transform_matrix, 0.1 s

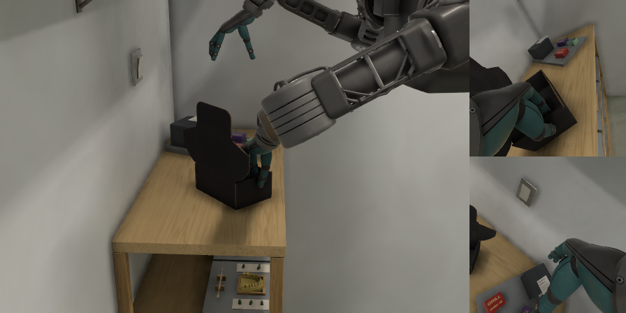R 397 -511 1178, 0 0 -100, 100 0 0, 96, tips 15 -12 123, 21 106 124, 4 106 125, -13 107 122. L 356 -149 920, -1 -1 -100, -55 84 0, 5, tips 15 -34 125, 21 -54 125, 4 -54 125, -13 -54 121. Base. Camera 482 1137 1473, -5 -93 -35, -100 6 -1
right matrix: -0.001 1.000 0.000 0.397 1.000 0.001 0.000 -0.511 0.000 0.000 -1.000 1.178; gripper: 0.096; thumb: 0.015 -0.012 0.123; index: 0.021 0.106 0.124; middle: 0.004 0.106 0.125; ring: -0.013 0.107 0.122
left matrix: -0.837 -0.547 -0.013 0.356 -0.547 0.837 -0.005 -0.149 0.013 0.003 -1.000 0.920; gripper: 0.005; thumb: 0.015 -0.034 0.125; index: 0.021 -0.054 0.125; middle: 0.004 -0.054 0.125; ring: -0.013 -0.054 0.121
base: 0.000 0.000 0.000

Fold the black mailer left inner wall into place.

left gripper: 0.000; thumb: 0.018 -0.062 0.114; index: 0.020 -0.042 0.120; middle: 0.004 -0.046 0.122; ring: -0.012 -0.051 0.120
